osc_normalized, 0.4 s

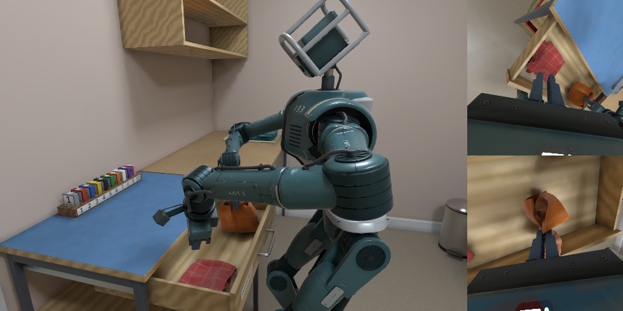R 328 -94 812, -6 -29 -96, -19 -94 30, 5. L 400 306 902, 19 -39 -90, 26 -87 43, 10. Base. Camera 247 928 1303, 8 -96 -27, -100 -8 -2

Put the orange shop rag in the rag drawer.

[0.053, 0.246, -0.146, -0.055, 0.020, -0.004, 0.92, 0.000, 0.000, 0.000, 0.000, 0.000, 0.000, 0.82, 0.000, 0.000, 0.000]
